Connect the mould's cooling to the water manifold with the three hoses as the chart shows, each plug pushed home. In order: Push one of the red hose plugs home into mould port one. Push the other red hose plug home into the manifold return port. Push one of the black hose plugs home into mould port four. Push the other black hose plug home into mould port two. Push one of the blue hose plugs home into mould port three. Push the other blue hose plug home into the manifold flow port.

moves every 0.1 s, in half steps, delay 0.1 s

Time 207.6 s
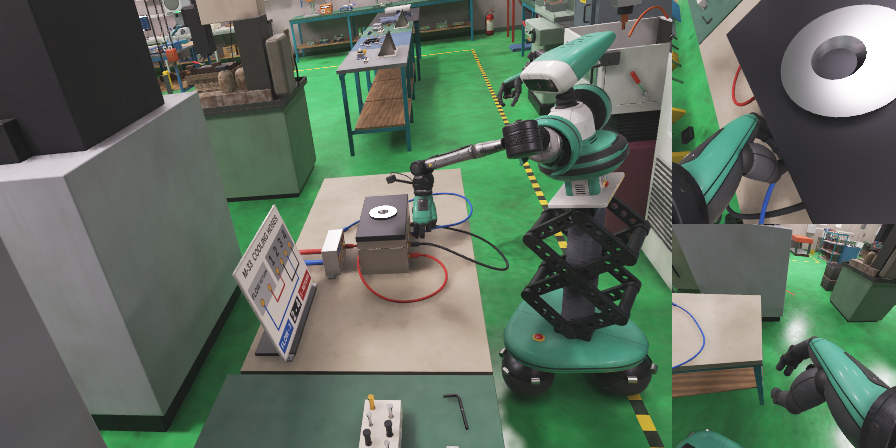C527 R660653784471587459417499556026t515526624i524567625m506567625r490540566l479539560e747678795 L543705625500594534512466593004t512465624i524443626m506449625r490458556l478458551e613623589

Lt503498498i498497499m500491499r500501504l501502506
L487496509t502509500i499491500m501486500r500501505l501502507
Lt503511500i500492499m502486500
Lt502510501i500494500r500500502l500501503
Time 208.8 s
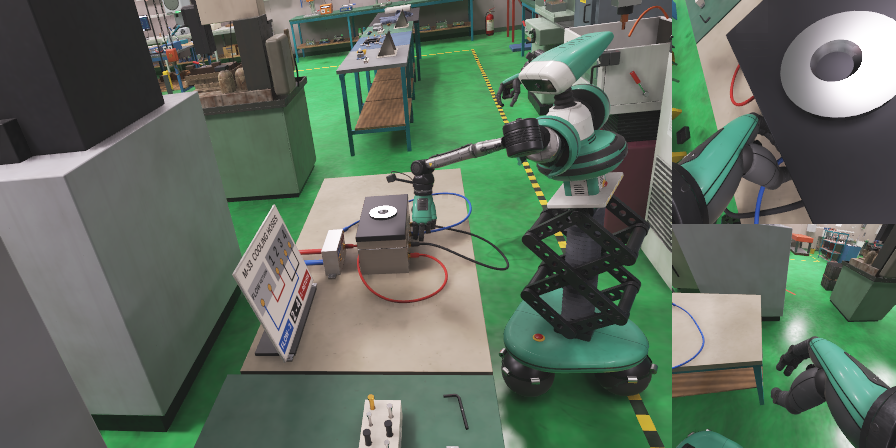C527 R659654784472587459417500556026t515526624i524567625m506567625r490540566l479539560e747678795 L543705625498594535513465593026t515474625i524433625m507433626r490460566l478461559e614622589

L500494500t500501500i500498500m500499500
L506468500
L513440497
L519420497
L521416498
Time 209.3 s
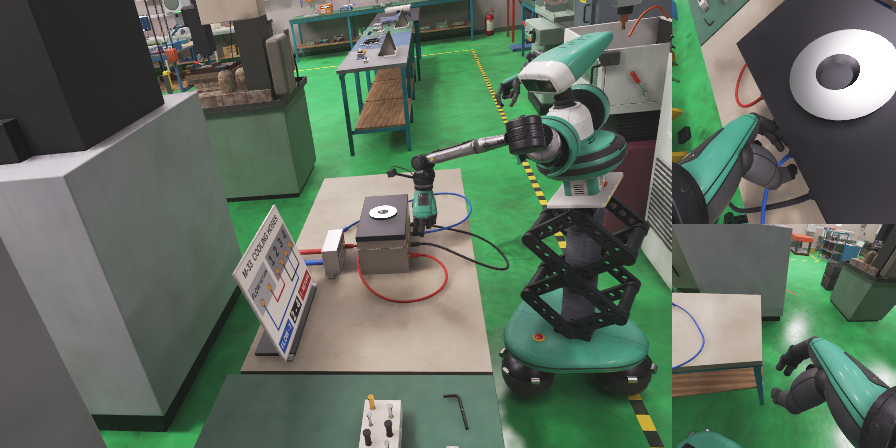C527 R659654784472587459417500556026t515526624i524567625m506567625r490540566l479539560e747678795 L544696625498594535513465593028t515474625i524432625m507432626r490460566l478461559e619618588

L517426499
L513440497
L507466498
hold
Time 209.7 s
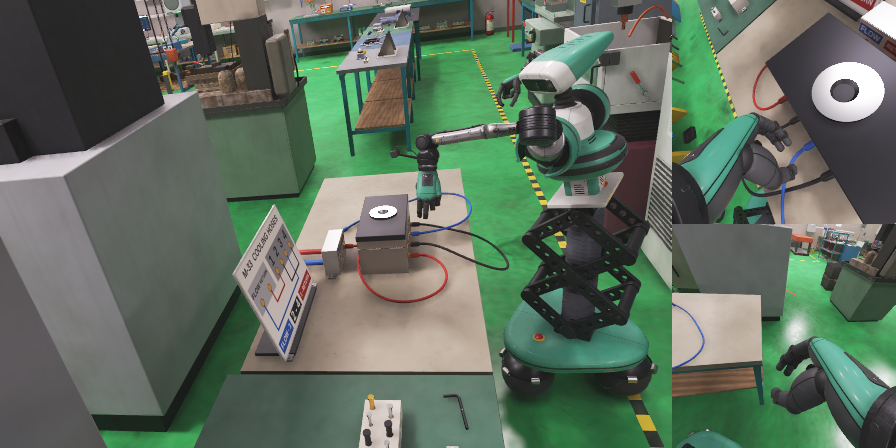C527 R659654784472587459417500556026t515526624i524567625m506567625r490540566l479539560e747678795 L548682625497594535513466593028t515475625i524432625m507432626r490460566l478461559e625614588

hold
hold
hold
hold
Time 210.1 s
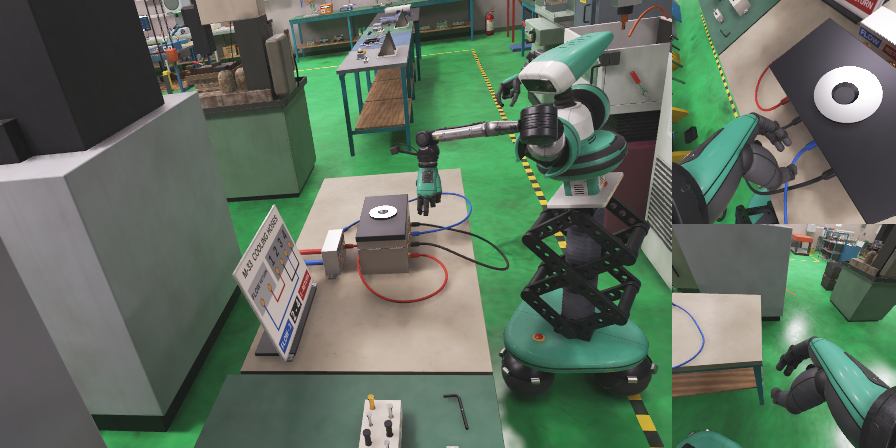C527 R659654784472587459417500556026t515526624i524567625m506567625r490540566l479539560e747678795 L548681625498594535513466593028t515475625i524432625m507432626r490460566l478461559e624614588

L499500502
L497500503
hold
hold
L500500500
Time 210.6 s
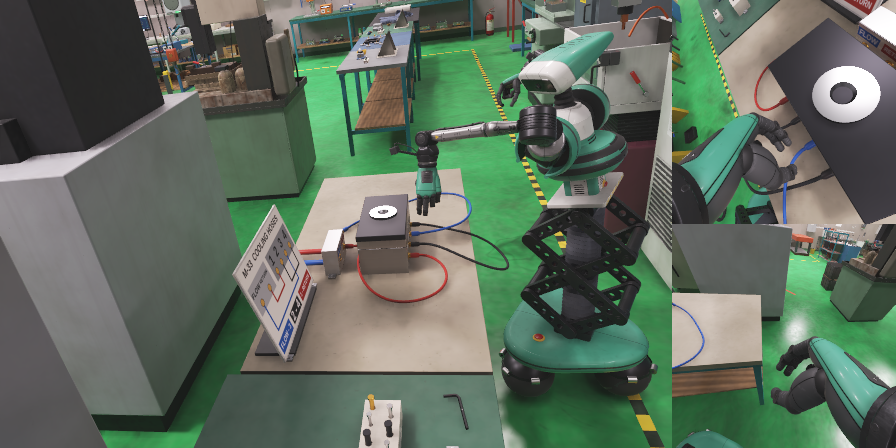C527 R659654784472587459417500556026t515526624i524567625m506567625r490540566l479539560e747678795 L548682625498594535513466593028t515475625i524432625m507432626r490460566l478461559e624614588

hold
Lr500503504l502502504
Lr500499509l501498509
Lr499498510l499498509
Lr499496511l498498509
Lr499495511l498496509
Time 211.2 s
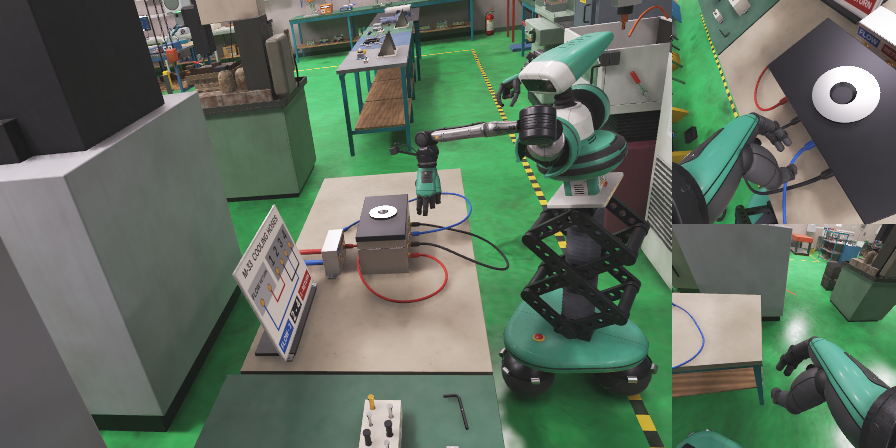C527 R659654784472587459417500556026t515526624i524567625m506567625r490540566l479539560e747678795 L548682625498594535513466593028t515474624i524432625m507432626r489459578l478460570e624614588

Lr499494511l499495509
Lr499493510l499494509
Lr500492510l499493508
Lr500490509l499492508
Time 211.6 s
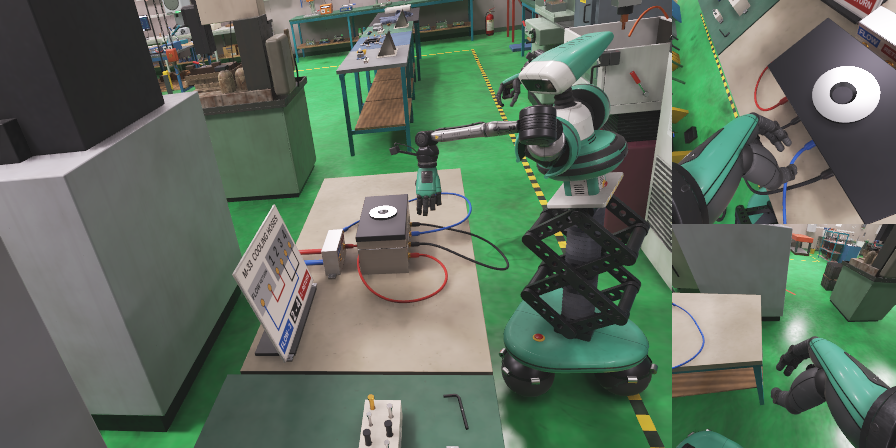C527 R659654784472587459417500556026t515526624i524567625m506567625r490540566l479539560e747678795 L548682625498594535513466593028t515474624i524432625m507432626r488450592l477453582e624614588

Lr500489509l498491507
Lr500488508l500490507
Lr499487507l499489506
Lr499486506l499488505
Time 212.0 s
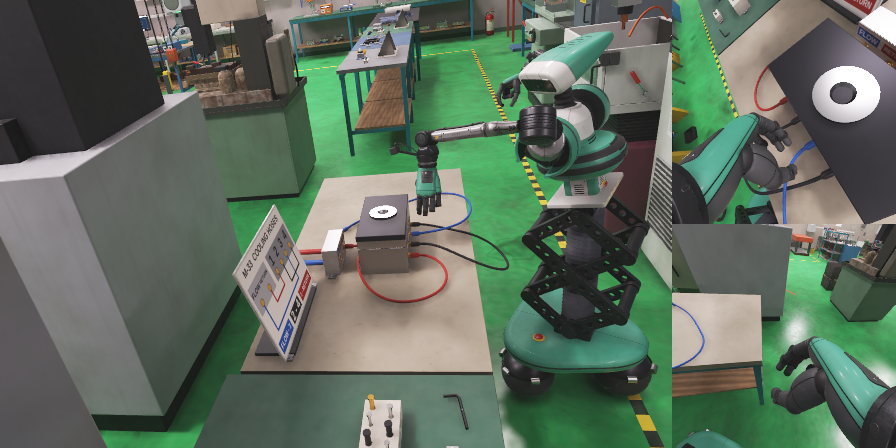C527 R659654784472587459417500556026t515526624i524567625m506567625r490540566l479539560e747678795 L548682625498594535513466593028t515474625i524432625m507432626r488435604l475441592e624614588

L500496500500504500500r499486505l498488504
L497490503498514501500r499485504l498487503
L495482505495524503500r499484503l498487502
L492478508495532503500r499484501l498486501
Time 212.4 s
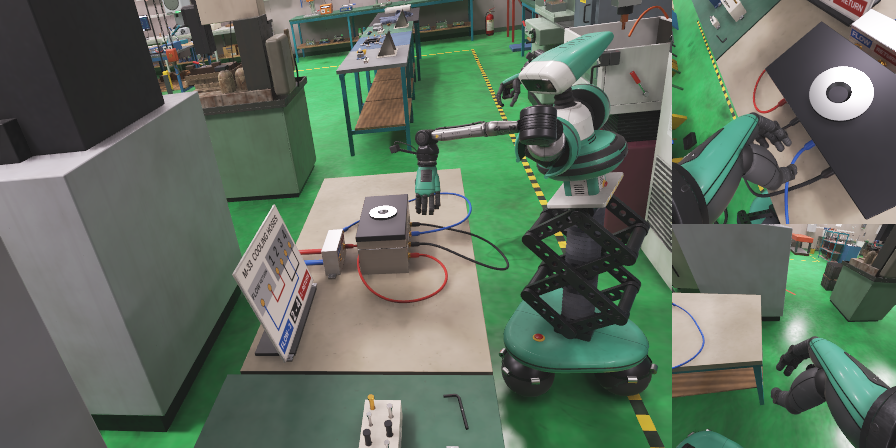C527 R659654784472587459417500556026t515526624i524567625m506567625r490540566l479539560e747678795 L547680626500594534522467592028t515475624i524432625m507432626r487415610l473424597e624614588

L492474508495536503500r499483500l497486499
L492474508494536500500r499483498l497486498
L492474508493538502500r499487499l497488498
L491474510493538502500r499491500l498492499
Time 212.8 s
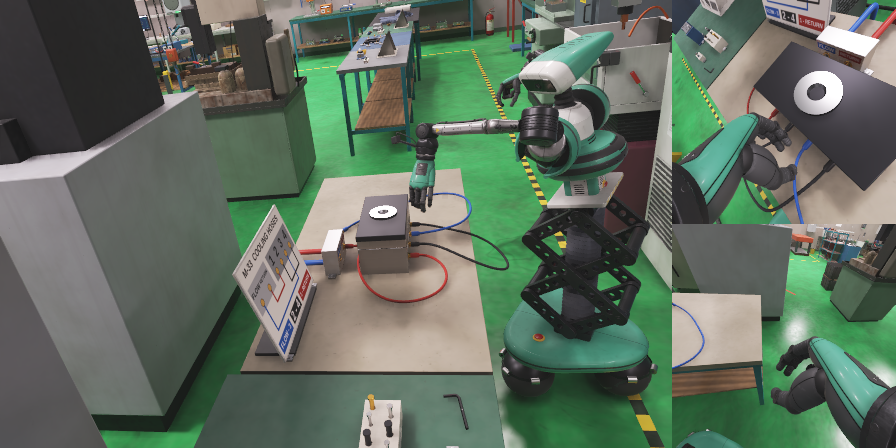C527 R659654784472587459417500556026t515526624i524567625m506567625r490540566l479539560e747678795 L545675627508596528546472584028t515475624i524432625m507432626r485394609l469405595e624615587

L491474510495538503500r500493500l499494500
L492476508495538503500r500494500l499495500
L492480508497536503500r500494500l499495500
L491484510496536505500r499494500l499495499
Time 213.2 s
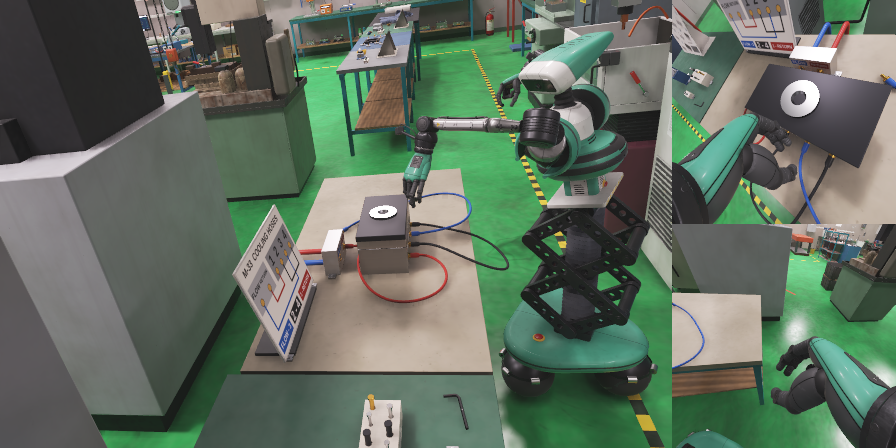C527 R659654784472587459417500556026t515526624i524567625m506567625r490540566l479539560e747678795 L544670629513597522568475569028t515475625i524432625m507432626r485385609l467398595e625616586

L491488510496538505500r499494500l499495499
L491492510498538508500r500494500l499495499
L491494510500536508500r500494499l499495499
L490496512498536508500r500494498l499495498
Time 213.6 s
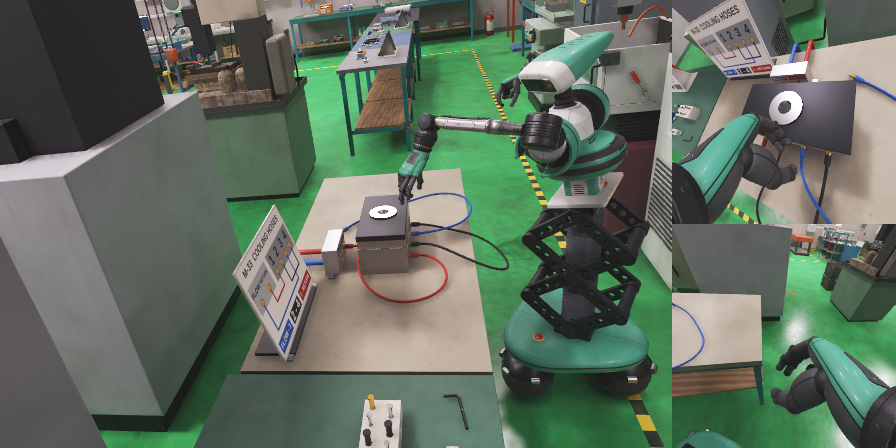C527 R659654784472587459417500556026t515526624i524567625m506567625r490540566l479539560e747678795 L542668631514598516585480548028t515475625i524432625m507432626r484376609l466391594e626619584

L490496512498538506500r499494498l499495498
L491496510498538506500r499494498l499495498
L491496510500536508500r499495498l499496498
L491496510500536508500r500495498l499495497
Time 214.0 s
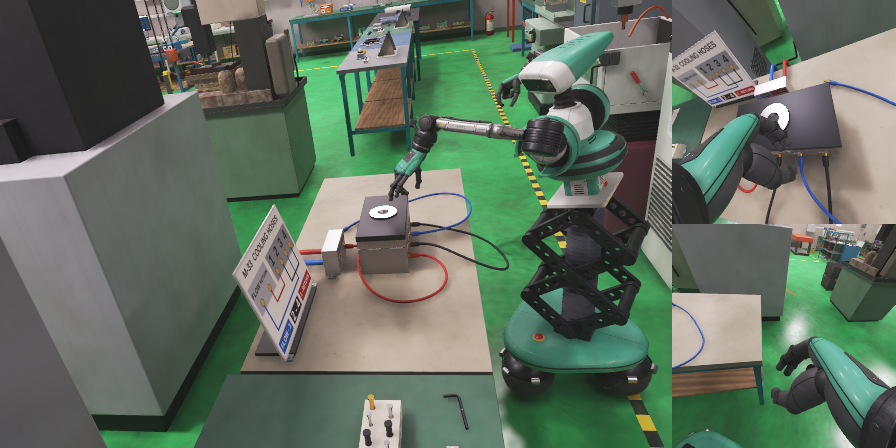C527 R659654784472587459417500556026t515526624i524567625m506567625r490540566l479539560e747678795 L540667633513598511596485523028t515475625i524432625m507432626r483369606l464384591e626623582

L491496510498538508500r500495498l498495497
L491496510498538508500r500495497l498496496
L490496512500536508500r500495497l499497496
L491496510500536506500r499495496
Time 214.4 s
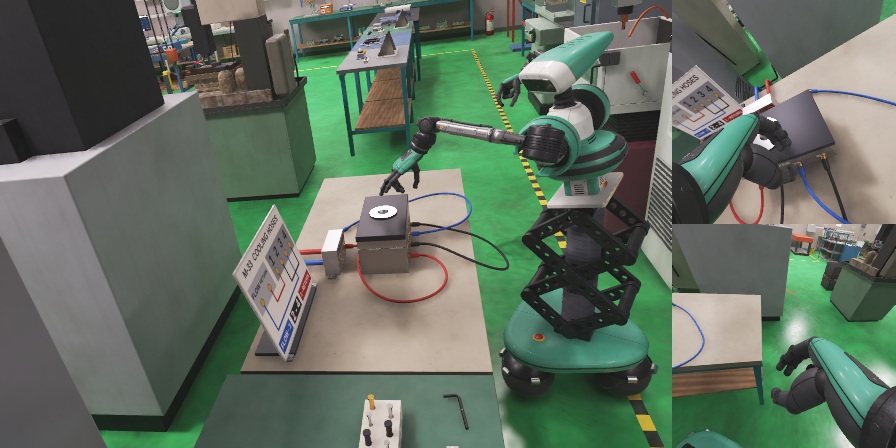C527 R659654784472587459417500556026t515526624i524567625m506567625r490540566l479539560e747678795 L538666635510599507599490496028t515475625i524432625m507432626r483362603l462379586e625627581

L491496510498536506500r499495496
L491496510498538508500r499496496
L491496510500538508500r500497497
L493498510500536506500
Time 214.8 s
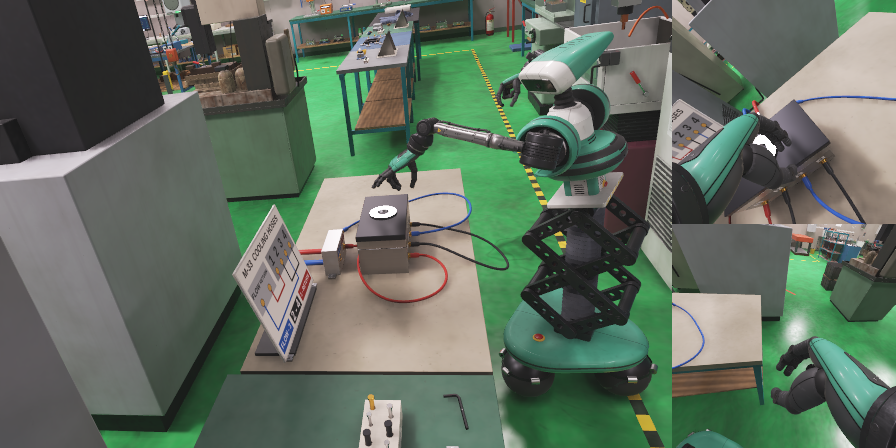C527 R659654784472587459417500556026t515526624i524567625m506567625r490540566l479539560e747678795 L536666637507600503595494469028t515475625i524432625m507432626r482356598l462377585e623631580

L491496510498536508500
L491496510498536508500
L491496510498536506500
L493498509498532506500
